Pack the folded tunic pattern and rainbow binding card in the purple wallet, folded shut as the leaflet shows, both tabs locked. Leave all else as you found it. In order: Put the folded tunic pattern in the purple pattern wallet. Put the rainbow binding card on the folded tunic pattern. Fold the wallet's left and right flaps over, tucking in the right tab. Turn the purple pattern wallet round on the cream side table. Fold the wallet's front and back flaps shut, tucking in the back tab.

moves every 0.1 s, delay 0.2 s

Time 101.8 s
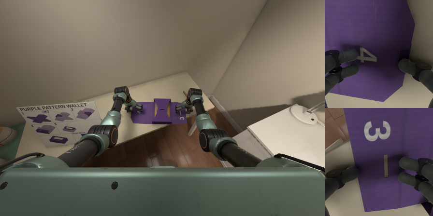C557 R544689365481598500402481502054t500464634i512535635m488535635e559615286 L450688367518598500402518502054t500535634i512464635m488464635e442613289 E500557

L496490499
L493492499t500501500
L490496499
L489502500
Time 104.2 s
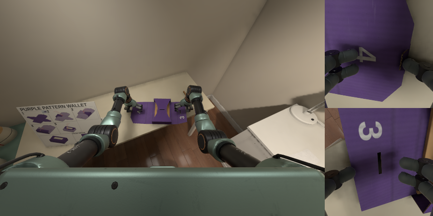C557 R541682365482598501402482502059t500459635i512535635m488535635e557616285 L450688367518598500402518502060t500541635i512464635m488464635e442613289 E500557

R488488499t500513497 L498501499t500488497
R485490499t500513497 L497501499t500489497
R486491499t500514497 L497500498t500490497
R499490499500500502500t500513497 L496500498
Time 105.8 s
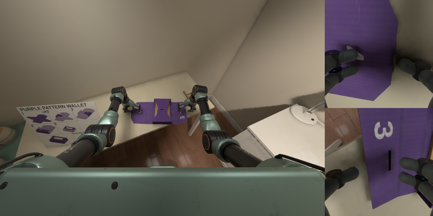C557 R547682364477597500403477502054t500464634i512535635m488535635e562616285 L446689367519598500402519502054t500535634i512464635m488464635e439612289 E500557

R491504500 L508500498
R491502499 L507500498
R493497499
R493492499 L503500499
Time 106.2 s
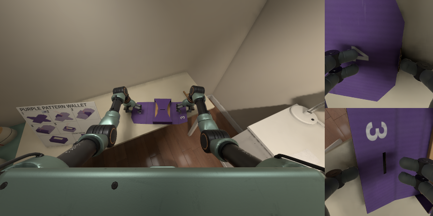C557 R544684364479598500402479502054t500464634i512535635m488535635e560616285 L449689366519598500402519502056t500537633i512464635m488464635e441612289 E500557

R492489499 L502500499t500499501
R492488499500500501500t500502499 Lt500498501
R491487499500500502500
R489487500t500503499 Lt500497501
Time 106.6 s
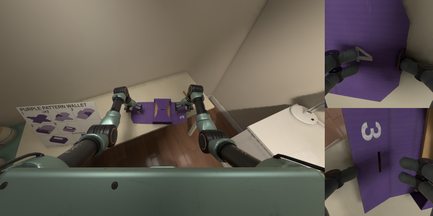C557 R541680365479598500402479502056t500462634i512535635m488535635e558616285 L449689367519598500402519502057t500538634i512464635m488464635e441612289 E500557

R487488499500500502500t500504499 L501500499t500497500
R486489500500500503500
R485491499500500503500t500504500 Lt500496500
R484493499500500504500t500504500 L501500499
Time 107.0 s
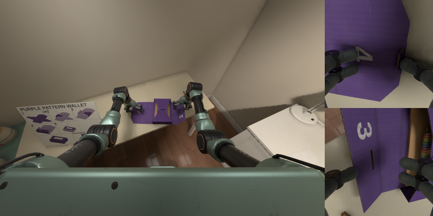C557 R537675365477597501403477502056t500462633i512535635m488535635e556616285 L449688367518598500402518502056t500538634i512464635m488464635e441612289 E500557

R483495499500500504500t500504500
R484496499500500504500t500504500 L501500499
R489498499500500503500
Rt500502501
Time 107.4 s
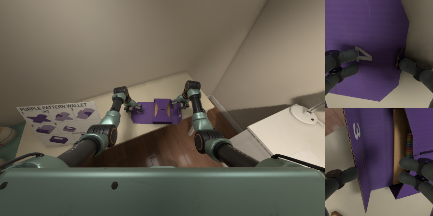C557 R531672365473596501404473502053t500464633i512535635m488535635e553616285 L449688367518598500402518502056t500537634i512464635m488464635e441612289 E500557

Rt500501501 Lt500497499
Rt500500501
Rt500499501
R500500499500500502500t500495505i500506507m500506507
R499499499500500506500t500487513i500510512m500510512
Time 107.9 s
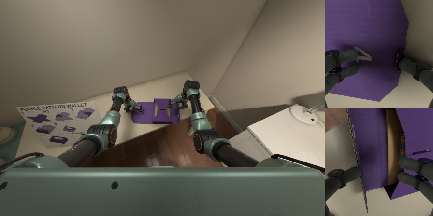C557 R529672365471596501404471502052t500466633i512535635m488535635e552615285 L449689367519598500402519502055t500536634i512464635m488464635e441612289 E500557

R498500499500500510500t500489512
R499504499501500511500t500495507i500504505m500504505
R500508499501500510500t500502501
R500513499500500509500t500504500 L502499498
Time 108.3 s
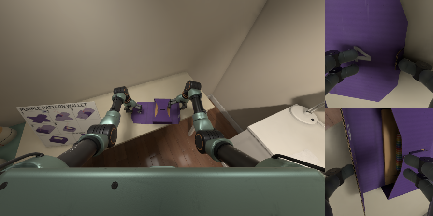C557 R528671365464593501407464502074t500454645i512545645m488545645e555616285 L449689367519598500402519502054t500536634i512464635m488464635e442612289 E500557

R499515499500500508500t500507498 L503499498
R498515499501500507500t500508498
R496512499501500506500t500506498 L504500499
R495504499500500502500
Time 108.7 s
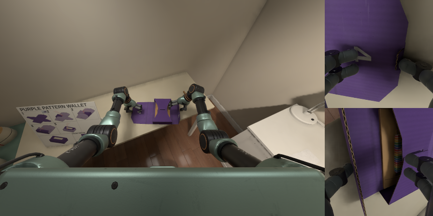C557 R528677365453588501412453502074t500455646i512546646m488545646e559616285 L449689366519598500402519502055t500536634i512464635m488464635e441613289 E500557

R494497499500500499500t500502500 L504500499
R493493499t500500501
R494492499 Lt500495500
R493491499t500501501
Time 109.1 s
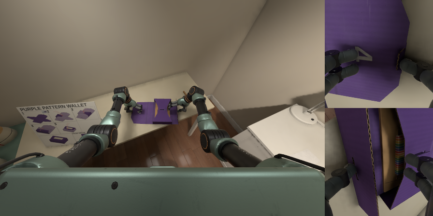C557 R527679365450587501413450502071t500457644i512546646m488545646e559616286 L450689367518598500402518502056t500537634i512464635m488464635e442612289 E500557

R493490499 L502500499
R492489499 L501500499
R492489499 Lt500495499
R490490499 L501500499t500495499
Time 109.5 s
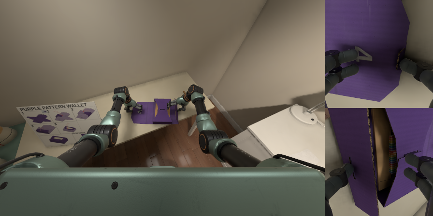C557 R525675365450587501413450502075t500453645i512546646m488545646e558616285 L450689367518598500402518502056t500537634i512464635m488464635e442612289 E500557

R488491500 L500500499
R486492500t500505501
R485492499
R484494499500500499500t500505501 L501499499
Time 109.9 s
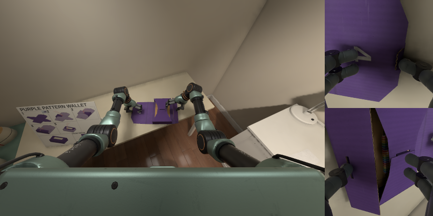C557 R522672365450587501413450502076t500452645i512546646m488545646e556616285 L449689366518598500402518502054t500536634i512464635m488464635e441612289 E500557

R484495499t500504500
R486496500500500499500 Lt500497500
R488497499 Lt500498500
R489497499t500501500 Lt500499500
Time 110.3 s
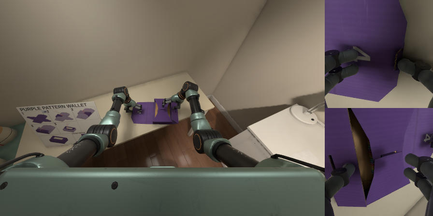C557 R515670365451587501413451502073t500455646i512546646m488545646e551615285 L449689366519598500402519502053t500535634i512464635m488464635e441612289 E500557

R492498499
Rt500499500
Rt500497500 Lt500501500
hold
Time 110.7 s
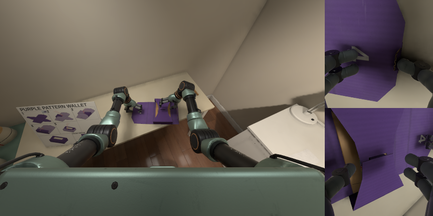C557 R511669365451587501413451502072t500457646i512546646m488545646e548614285 L450689366519598500402519502053t500534634i512464635m488464635e442612289 E500557

hold
hold
R500499499 Lt500501501
R501499499
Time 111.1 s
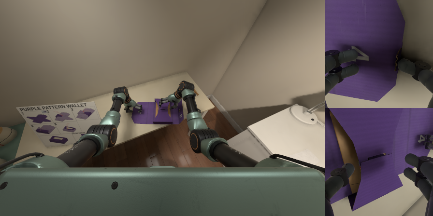C557 R511669365451587501413451502074t500454646i512546646m488545646e548614285 L449689366519598500402519502053t500535633i512464635m488464635e441612289 E500557

Lt500502501
hold
hold
hold
